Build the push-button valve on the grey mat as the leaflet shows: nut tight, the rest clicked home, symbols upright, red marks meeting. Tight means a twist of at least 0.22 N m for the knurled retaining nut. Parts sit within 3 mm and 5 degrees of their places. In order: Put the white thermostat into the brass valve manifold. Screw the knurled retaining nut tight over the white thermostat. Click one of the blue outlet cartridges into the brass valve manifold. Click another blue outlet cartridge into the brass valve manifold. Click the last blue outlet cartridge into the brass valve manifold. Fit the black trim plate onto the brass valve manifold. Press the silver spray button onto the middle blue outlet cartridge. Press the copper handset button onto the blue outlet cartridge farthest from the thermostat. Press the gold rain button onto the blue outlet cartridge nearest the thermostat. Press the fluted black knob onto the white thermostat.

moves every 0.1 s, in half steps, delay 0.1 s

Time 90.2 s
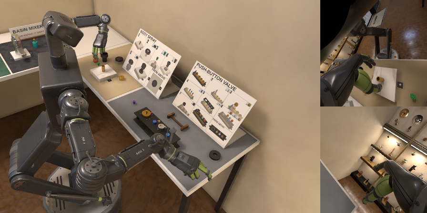C541 R557726403545588487579454459095t515491624i524599626m506603626r490540566l479540559e461681367 L419722619501600499524501597061t515491624i524415625m506415625r490460566l479461560e361678616

L457526578504506502500
Re500500500 L456534584506506501500e507490503
L462532572e512490504
L476528550503504501500
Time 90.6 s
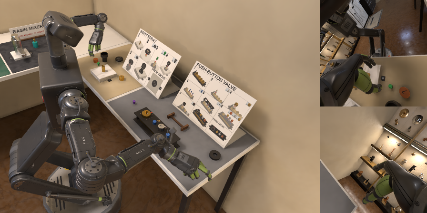C541 R557726403545588487579454459095t515491624i524599626m506603626r490540566l479540559e461681367 L409727636501600501527499596061t515491624i524415625m506415625r490460566l479461560e360677616

L489520530
L495518521501502502500
L495518521501502502500
L495518521500502500500
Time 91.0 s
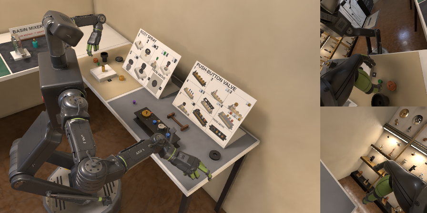C541 R557726403545588487579454459095t515491624i524599626m506603626r490540566l479540559e461680367 L405732644501600501529498596061t515491624i524415625m506415625r490460566l479461560e363678617

L494518519500502500500
L493520517500502500500
L494520519500502500500
L500532522498502501500
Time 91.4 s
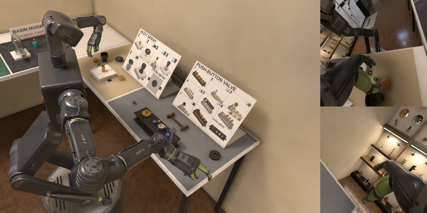C541 R557726403545588487579454459095t515491624i524599626m506603626r490540566l479540559e461680367 L404737649501600501531499595061t515491624i524415625m506415625r490460566l479461560e366680618

L509548523498504501500
L509538516
L505514504
hold
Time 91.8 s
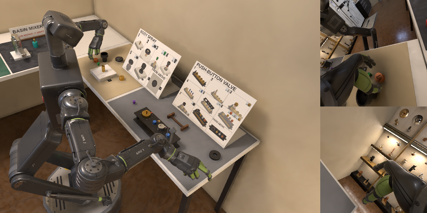C541 R557726403545588487579454459095t515491624i524599626m506603626r490540566l479540559e461680367 L405745653500600500533500595061t515491624i524415625m506415625r490460566l479461560e372684620

hold
L499498498500500500500
hold
L501506502t500502500i500498500m500498500
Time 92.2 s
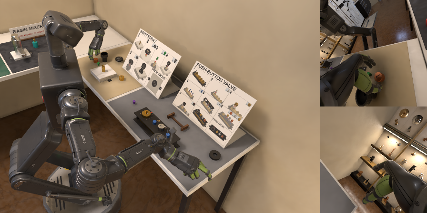C541 R557726403545588487579454459095t515491624i524599626m506603626r490540566l479540559e461680367 L405746653500600500533500595061t515491624i524415625m506415625r490460566l479461560e372684620

L504524502
L506536501
L504530499
L502516499
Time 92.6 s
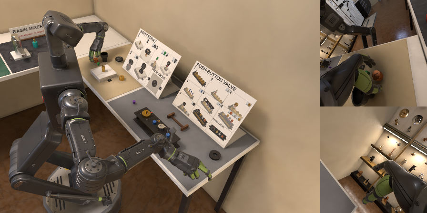C541 R557726403545588487579454459095t515491624i524599626m506603626r490540566l479540559e461680367 L405750654500600500533500595064t515493624i524413625m507414625r490460566l479461560e374686620

hold
hold
hold
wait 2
L502498499
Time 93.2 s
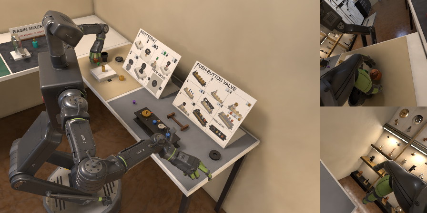C541 R557726403545588487579454459095t515491624i524599626m506603626r490540566l479540559e461680367 L406753654500600500533500595065t515493624i524413625m507414625r490460566l479461560e375687620

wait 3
Lt500489500i500510500m500510500
L499496498t500487500i500512500m500512500
L499498498t500488500i500512500m500512500
Lt500490500i500512500m500512500
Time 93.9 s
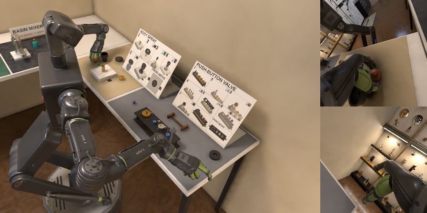C541 R557726403545588487579454459095t515491624i524599626m506603626r490540566l479540559e461680367 L406753654500600500533500595042t515482624i524424625m507425625r490460566l479461560e375687620

Lt500491500i500511500m500510500
Lt500492500i500506500m500506500
Lt500501500m500501500
L500496500t501491498i499506499m500505498r500500499l500499499
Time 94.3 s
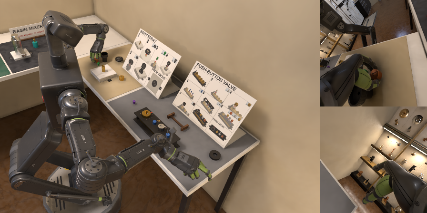C541 R557726403545588487579454459095t515491624i524599626m506603626r490540566l479540559e461680367 L406753654500600500533500595029t515476625i524432626m507432626r490460566l479461560e375687620

L500490500t502480494i498511497m499510496r500500497l501500497
L502480499t503473491i498514496m499513495
L499464498t502475492r500500497l501499497
L499456498t502475492i498515495m500514495r500500497l501500497
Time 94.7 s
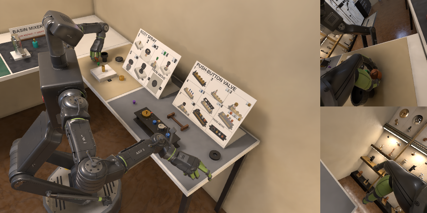C541 R557726404545588487579454459095t515491624i524599626m506603626r490540566l479540559e461680367 L406748654500600500533500595026t515474624i524434626m506434625r490460563l479461557e374686620

L499468498m500513495l501500498
Lt502477493i498513496m500512496r500500497l500500498
Lt502479494i498512497m499511496r500500497l500500498
Lt502481494i498511497m499510496l500500498
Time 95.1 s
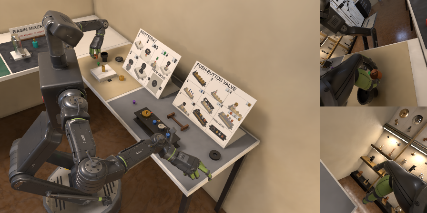C541 R557726403545588487579454459095t515491624i524599626m506603626r490540566l479540559e461680367 L406745654500600500533500595026t515475624i525434625m506434625r490460560l479460554e373685620

Lt501482495i498510497r500499497l500499498
Lt501484496m500509497
L498486489500496500500i498509497m500508497l500499499
L493462473500492500500r500499499l500499499
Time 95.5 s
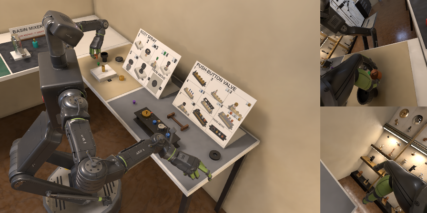C541 R557726404545588487579454459095t515491624i524599626m506603626r490540566l479540559e461680367 L406744653500600500531500595026t515476624i524434625m506434625r490459557l479459552e372684620

L501446448500486500500t502482495
L522442419500480500500
L540448400500476500500t502480495i499510498m500509497r499498499
L551456394499476498500t502480494i499511497
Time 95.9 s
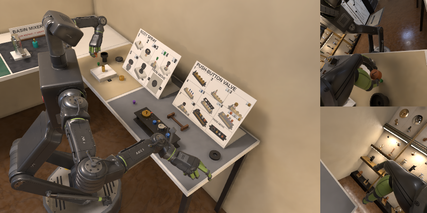C541 R557726403545588487579454459095t515491624i524599626m506603626r490540566l479540559e461680367 L409734640500600500521500598026t515476624i524434625m506434625r490458556l478459551e364678617

L558464394499476498500t502479494m500510497
L563468394499476498500t502480495e488500496
L564472395499476498500t501481495i498510497m500509496
L567476396499474498500t501482495
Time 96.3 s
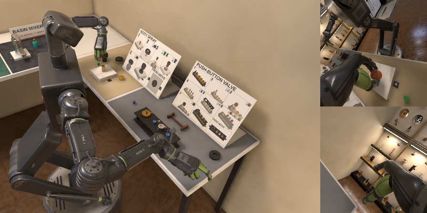C541 R557726403545588487579454459095t515491624i524599626m506603626r490540566l479540559e461681367 L423726614500600501501499600026t515475624i525434625m506434626r490457556l478459551e358675615

L568478395497474499500t501483496i498509498m500508497
L571480395498476497500
L571482395498476497500
L571482398499476498500t502483496
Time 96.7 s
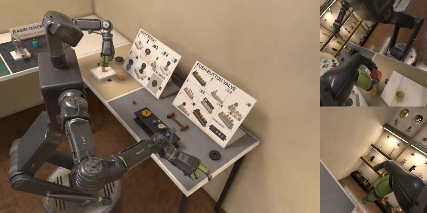C541 R557726403545588487579454459095t515491624i524599626m506603626r490540566l479540559e461681367 L438721591500600500482500598026t515476624i524434626m507434625r490457556l478459551e365678618

L572484397499476498500t502484496i499508497
L572486397499476498500
L572486397499474498500t502485497m499507498
L575488397499474496500t502484496i498508498e605528505
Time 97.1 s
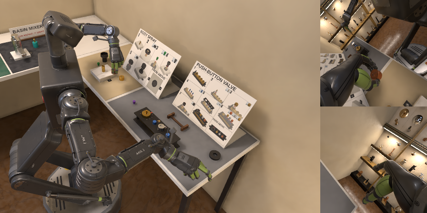C541 R557726403545588487579454459095t515491624i524599626m506603626r490540566l479540559e461681367 L452719572499600500467499594026t515476624i524435625m507434625r490457556l478459551e377684621

L575488397499476496500t502482495i498509498m499508497e617522497
L574490396499476498500e626520486
L574490396499476498500e628512477
L575492397499476496500
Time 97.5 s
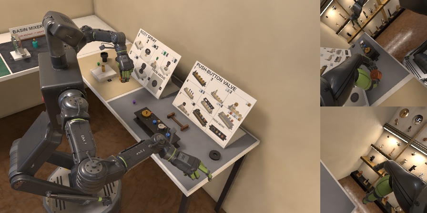C541 R558726403545588487579454459095t515491624i524599626m506603626r490540566l479540559e461681367 L470717547499600500448500586026t515475624i524434626m506434626r490457556l478459551e409690619

L573494398501474497500
L575492397498474497500t501483496
L572496397498476497500
L573498398501476497500
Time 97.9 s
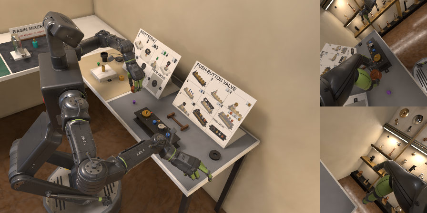C541 R558726403545588487579454459095t515491624i524599626m506603626r490540566l479540559e461681367 L487717524499600499433500575026t515476624i524434626m506434626r490457556l478459551e436690607

L573500398501476497500
L573502398501476497500
L573504398501476497500
L573506398499474496500
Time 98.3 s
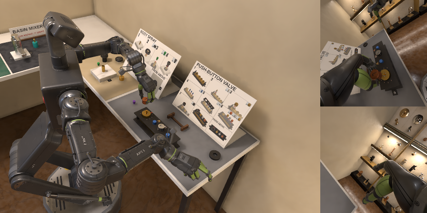C541 R558727403545588487579454459095t515491624i524599626m506603626r490540566l479540559e461681367 L502717505499600500423499563026t515476624i524434626m506434625r490457556l478459551e452688592

L572510400499474496500e558486387
L573514401501476497500t501484496e547484388
L571522402501476497500e539464383
L570532404501476497500e528460381
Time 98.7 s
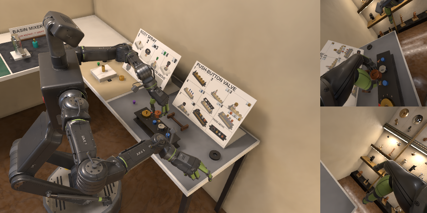C541 R558727403545588487579454459095t515491624i524599626m506603626r490540566l479540559e461681367 L518721483499600500412499548026t515476624i524434626m506434625r490457556l478459551e465686568

L559536423499478496500e517482394
L538544449499484496500
L519536475499490496500
L506516491
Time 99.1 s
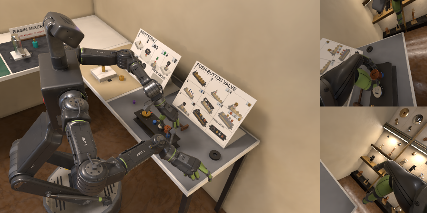C541 R558727403545588488579454459095t515491624i524599626m506603626r490540566l479540559e461681367 L529730469499600500406499535026t515476624i524434626m506434625r490457556l478459551e470682547

hold
hold
hold
hold
hold
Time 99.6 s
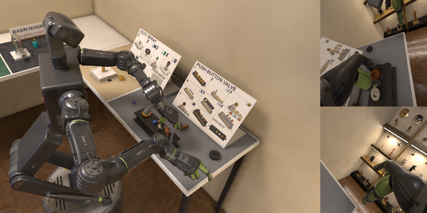C541 R558726403545588488579454459095t515491624i524599626m506603626r490540566l479540559e461681367 L530731468500600500406500534026t515476624i524434626m506434625r490457556l478459551e470683545

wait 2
L496500505500498500500
L496506505500496500500
L498510504
L498510501
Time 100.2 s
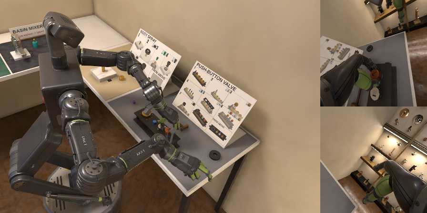C541 R558726403545588488579454459095t515491624i524599626m506603626r490540566l479540559e461681367 L530733469500600500405500532026t515476624i524434626m506434625r490457556l478459551e470684545

L497514499
L496516501
L497516502
L497512502
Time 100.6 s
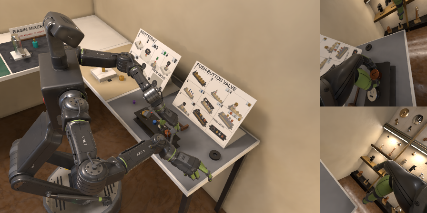C541 R558727403545588488579454459095t515491624i524599626m506603626r490540566l479540559e461681367 L530736469500600500405500532026t515476624i524434626m506434625r490457556l478459551e470686545

L497506502
hold
Lt500483495m501508497
L495504503
hold
L495500503t500482495i498510497
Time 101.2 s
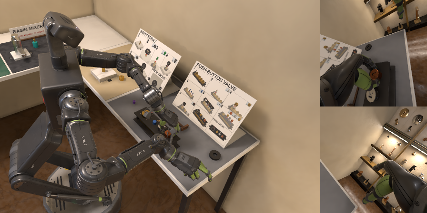C541 R558726403545588488579454459095t515491624i524599626m506603626r490540566l479540559e461681367 L530737469501600500405501532026t515475624i524434626m507434625r490457556l478459551e470687545

L495498503t500481495i498511497m499510497
L495496503t500480495
L495494503
hold
L497494502t500482495
Lt500484496i498511497m500510497
Lt500485496i498510497m500509497
Lt500489498i499507498m500507498
Lt500496499i500502499m500502499
L495496503t500501500i500499500m500499500
Lt500503500i500497500m500497500
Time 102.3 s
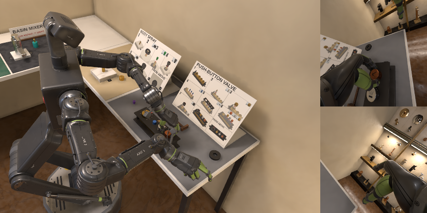C541 R558726403545588488579454459095t515491624i524599626m506603626r490540566l479540559e461681367 L530737469500600500405500532028t515476624i524433626m506433626r490457556l478459551e470687545

L497498502t500505500i500496500m500495500
Lt500516500i500484499m500485499r500502504l500500503
L498492501t500515500i499480499m500481499r500501503l500501503
L497466502500498500500i499486500m500487499r500502507l501502506
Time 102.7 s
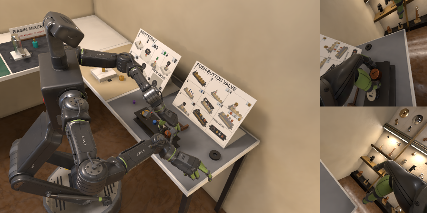C541 R558726403545588487579454459095t515491624i524599626m506603626r490540566l479540559e461681367 L530737469500600500405500532048t515485625i524422626m506422626r490458558l478459552e469687545

L492440510499492498500i500495500r500500504
L474438547494478492500i500501500r500500504l500500503e497464553
L453450586490462485500r500500502l500500502
L440468607486456480500r500500502l500500502
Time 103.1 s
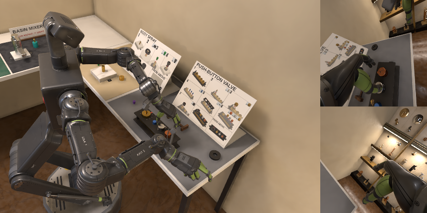C541 R558727403545588488579454459095t515491624i524599626m506603626r490540566l479540559e461681367 L526726475505600498402505521065t515493624i524413625m506413625r490459563l478460557e469681551

L436484612486456476500
L436494612484456477500r500500501e469512592
L436500612484456477500r500501501e465516583
L436504612488456482500e463520574
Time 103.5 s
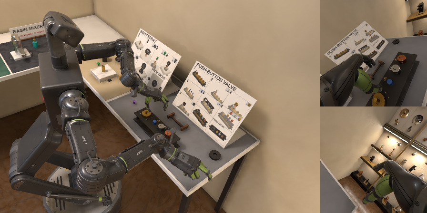C541 R558726403545588488579454459095t515491624i524599626m506603626r490540566l479540559e461681367 L513722499525596491404523486065t515493624i524414625m506413625r490459565l478461559e463682574

L438508611489456491500r500501501e462520565
L441508611493454505500e464514554
L443508612499454520500e465502548
Re503496501 L447512610502456530500e466466545
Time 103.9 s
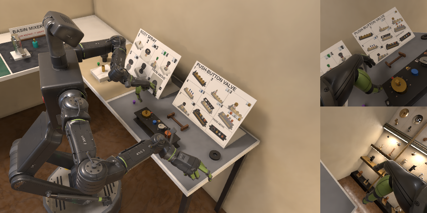C541 R557726403545588488579454459095t515491624i524599626m506603626r490540566l479540559e461681367 L500724524531595494415525453065t515493624i524414625m506413625r490460566l478461559e454685589

Re500502500 L447514610501456533500e461428546
L445514611500454532500e452416550
L443514612499454530500e445420543
L442516613499454523500e436434544
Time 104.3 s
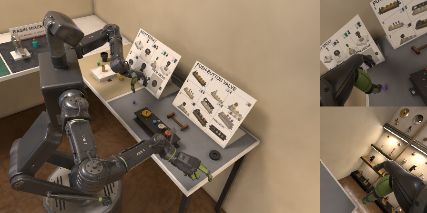C541 R558726403545588488579454459095t515491624i524599626m506603626r490540566l479540559e461681367 L486728550507600500435504424065t515493624i524414625m506413625r490460566l478461559e441669603

L442518613497454514500e430472546
L442520610500454507500e426504551
L442522610499456503500e418520550
L442526610501456502500e414522545
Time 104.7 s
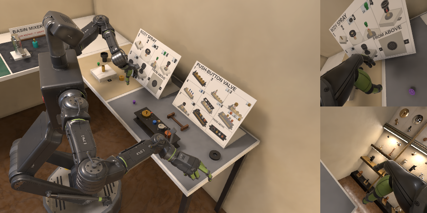C541 R558726403545588488579454459095t515491624i524599626m506603626r490540566l479540559e461681367 L473732575501600499465500406065t515493624i524414625m506413625r490460566l478461559e423668614

L441528609501454502500e414522537
L443532605501456502500e417526528
L447538600502458499500e421524523
L458540577502464499500e446524513
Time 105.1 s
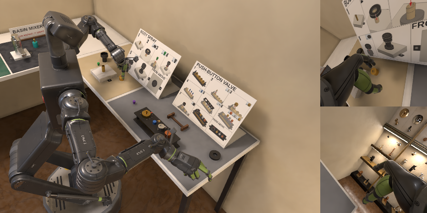C541 R557727403545588488579454459095t515491624i524599626m506603626r490540566l479540559e461681367 L462739595500600499494499400065t515493624i524414625m506413625r490460566l478461559e409672619

L474536550500474500500
L487524524501486502500
hold
L499500498
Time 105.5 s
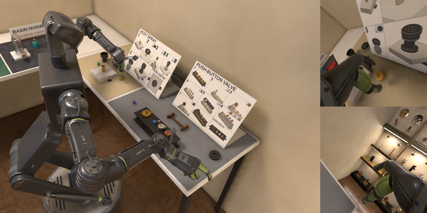C541 R557726403545588487579454459095t515491624i524599626m506603626r490540566l479540559e461681367 L457745604500600500511500401065t515493624i524414625m506413625r490460566l478461559e400676621

hold
hold
hold
L500518500t500488500i500512500m500512500
L502538499
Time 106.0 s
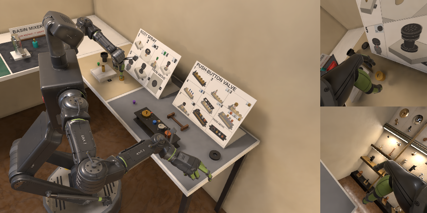C541 R557726403545588487579454459095t515491624i524599626m506603626r490540566l479540559e461681367 L457745604500600500511500401065t515493624i524414625m506413625r490460566l478461559e401676621

L502534499t500489500i500512500m500512500
L500520500t500490500i500512500m500512500
Lt500491500i500510500m500510500
L497500499t500491500i500505500m500505500
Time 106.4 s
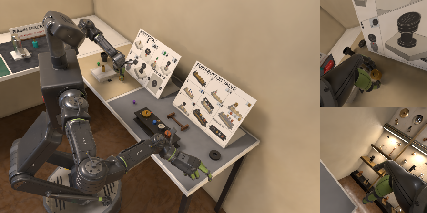C541 R558726403545588487579454459095t515491624i524599626m506603626r490540566l479540559e461681367 L458752604500600500511500401033t515478625i524431626m506430625r490460566l478461559e403679621

Lt500500499
Lt501490497i499505498m500505497r500500499l501500499
Lt502480494i499511497m500511496r500500497l501500497
Lt503472491i498514496m500514495
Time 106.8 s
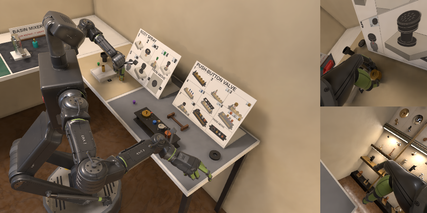C541 R557726403545588487579454459095t515491624i524599626m506603626r490540566l479540559e461681367 L458752604500600500511500401029t515476624i524433625m506432625r490460566l478461559e403679621

L498490501r500500497
L498480501t502472491i498515496m499514495r500500497l500500498
L498464501l501500498
L497456499t502473491i498514496r500500497l501499498
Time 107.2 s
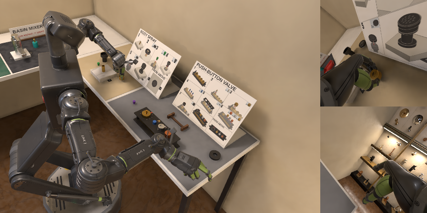C541 R558726403545588487579454459095t515491624i524599626m506603626r490540566l479540559e461681367 L458751604500600500511500401026t515475624i524434625m506433625r490460562l479460556e402678621

L497468499t502476492i498512496m500512495r500499497l500499498
Lt502478494i498510497m500510496l500500498
Lt501480495i499509497m500509497r500499497l500500498
Lt501482495l500499498
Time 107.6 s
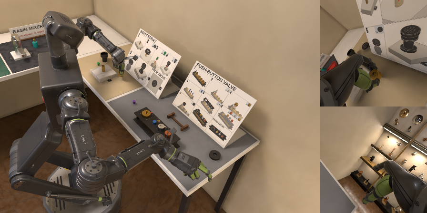C541 R557726403545588487579454459095t515491624i524599626m506603626r490540566l479540559e461681367 L457744604500600500510500401026t515475624i524435625m506434625r490460559l479460553e401676621

Lt501483495i499508497m500508497r500499498
Lt501483496i499508498r500499499
L503488491500506500500r500498499
L513468474500518500500t502480494i498510497m500510496e511480498
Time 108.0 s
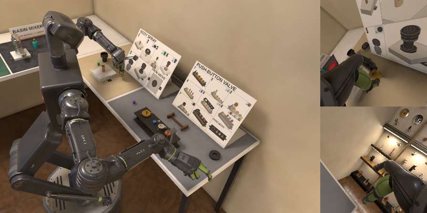C541 R557726403545588487579454459095t515491624i524599626m506603626r490540566l479540559e461681367 L457745604500600500510500401026t515475624i524435625m506433625r490459557l478459551e401676621

Re500500500 L524454447500532500500t502479494e527472493
L536450419500542500500e551472489
L545454403500546500500e571470480
L548460397500548500500e578470473
